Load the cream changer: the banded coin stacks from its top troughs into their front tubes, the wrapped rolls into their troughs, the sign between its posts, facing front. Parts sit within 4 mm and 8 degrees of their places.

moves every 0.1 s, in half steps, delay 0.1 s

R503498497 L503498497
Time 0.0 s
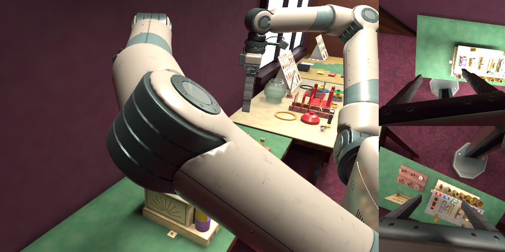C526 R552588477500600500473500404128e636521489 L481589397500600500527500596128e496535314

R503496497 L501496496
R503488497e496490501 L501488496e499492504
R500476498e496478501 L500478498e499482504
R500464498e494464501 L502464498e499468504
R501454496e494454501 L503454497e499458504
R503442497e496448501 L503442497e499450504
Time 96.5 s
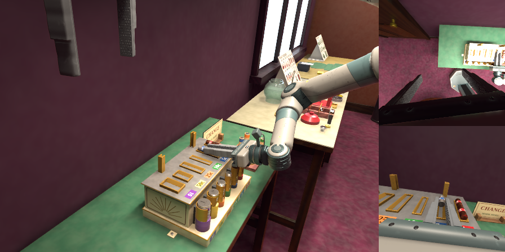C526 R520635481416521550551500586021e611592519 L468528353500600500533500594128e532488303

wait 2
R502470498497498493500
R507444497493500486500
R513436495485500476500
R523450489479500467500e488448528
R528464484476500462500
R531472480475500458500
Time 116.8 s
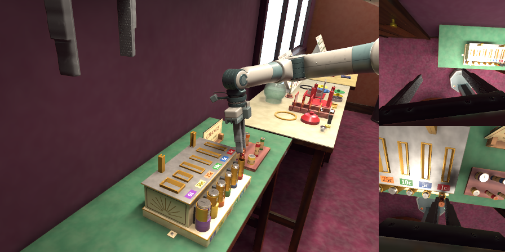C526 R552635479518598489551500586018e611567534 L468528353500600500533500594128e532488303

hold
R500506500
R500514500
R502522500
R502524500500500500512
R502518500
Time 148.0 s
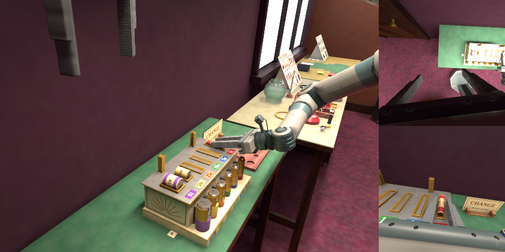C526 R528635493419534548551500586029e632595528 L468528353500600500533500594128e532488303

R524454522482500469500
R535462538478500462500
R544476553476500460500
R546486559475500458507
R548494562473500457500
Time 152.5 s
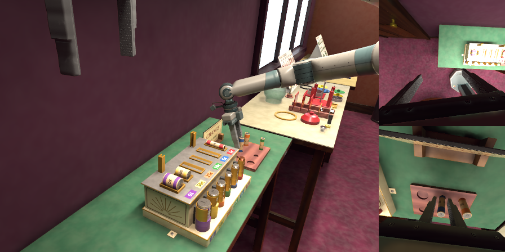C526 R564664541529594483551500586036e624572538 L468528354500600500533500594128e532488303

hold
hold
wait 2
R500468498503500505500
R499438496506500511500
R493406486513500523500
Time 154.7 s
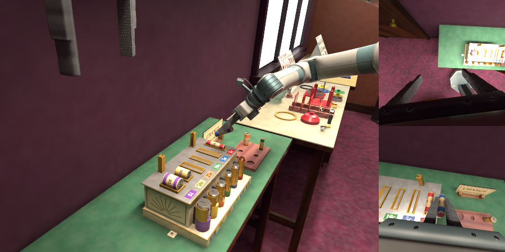C526 R534626500447578532551499586021e630570541 L468528354500600500533500594128e532488303

R444504418527498547500
R446506420527498547500
R450510428527498547500
R458516438525500544500
R473520455520500537500
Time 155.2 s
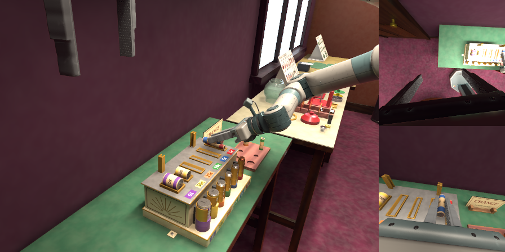C526 R523628485426551544551500586021e618586528 L468528353500600500533500594128e532488303

R485520474516500528500
R496514489511498517500
R501508496
hold
hold
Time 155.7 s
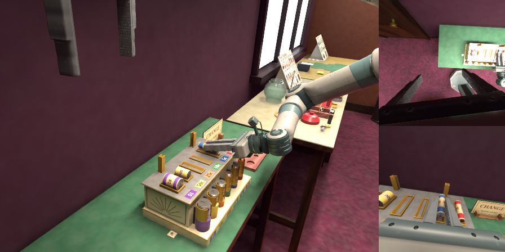C526 R520631480419534548551500586021e617595520 L468528353500600500533500594128e532488303

hold
R502504500
R504510501
R504516501
R504516501500500502510
R502512500
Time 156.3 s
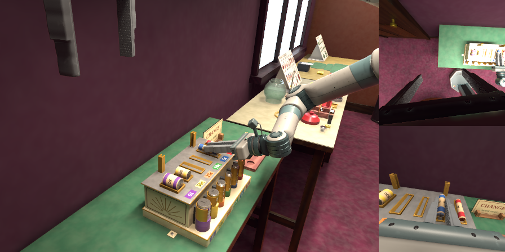C526 R520634480419534548551500586022e617595520 L468528353500600500533500594128e532488303

hold
hold
hold
hold
hold
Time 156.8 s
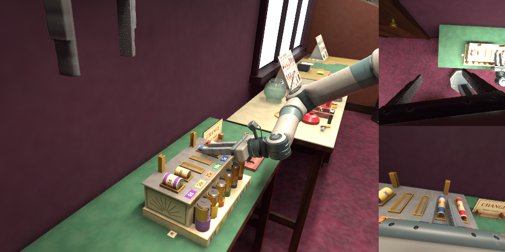C526 R520635480419534548551500586031e618596520 L468528353500600500533500594128e532488303

hold
R504498501
R506498501
hold
hold
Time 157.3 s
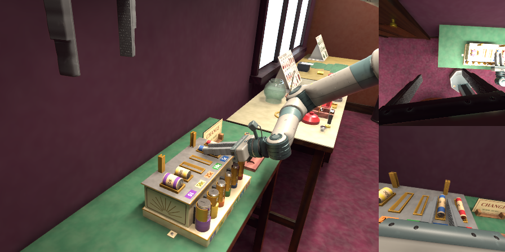C526 R520635480419534548551500586031e618596520 L468528353500600500533500594128e532488303

hold
hold
hold
hold
hold
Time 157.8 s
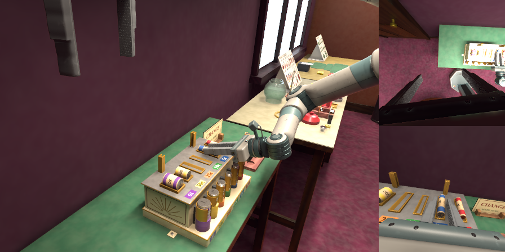C526 R520635480419534548551500586031e618596520 L468528353500600500533500594128e532488303

R508470502496500491500
R517444508490500481500
R537434529482500469500
R560448552478500462500e529422572
R579466571475500458500
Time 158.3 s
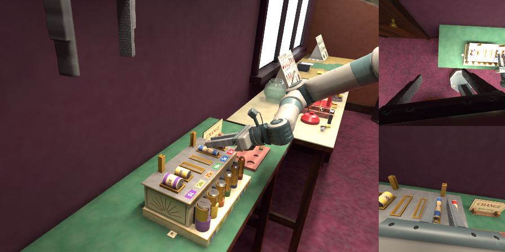C526 R523628483423545545551500586031e618591523 L468528353500600500533500594128e532488303

R590480583475500458500
R593490588475500458500
R593500588473500455500
R592506586473502455500
R593512582473502455500
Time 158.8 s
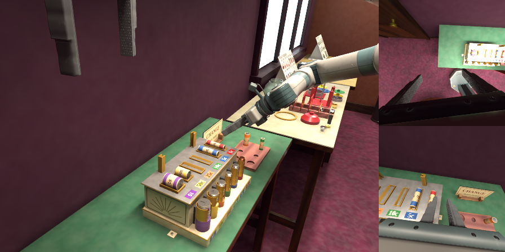C526 R541625500441573535551500586031e632574541 L468528354500600500533500594128e532488303

R591518581473500455500
R589522579473500455500
R589526579473500457500
R587530579473500457500
R587532579473500457500
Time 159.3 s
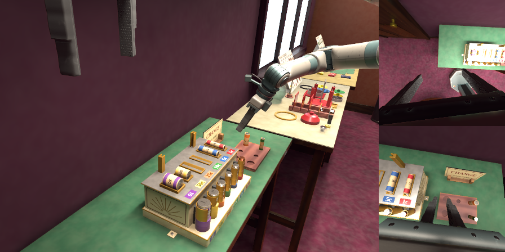C526 R558630517468593519551500586031e649559550 L468528354500600500533500594128e532488303

R586532576473502455500
R586534576475500456500
R586536574475500456500
R586538574475500456500
R586540574475500456500
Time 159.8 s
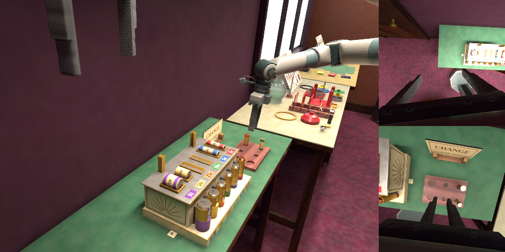C526 R575637533498600502551500586031e658554552 L468528354500600500533500594128e532488303

R581550569475500458500
R570558563476500460500
R550562544481500467500
R531556527487500477500
R516540512493500486500
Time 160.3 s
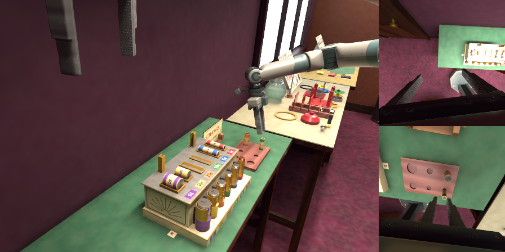C526 R589648546525596485551501586031e655557551 L468528354500600500533500594128e532488303

hold
hold
hold
hold
hold
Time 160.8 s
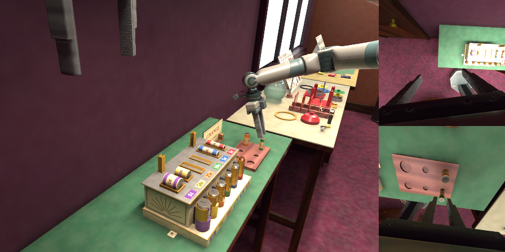C526 R590652547529594482551500586031e651560550 L468528354500600500533500594128e532488303

hold
hold
R498496498
hold
hold
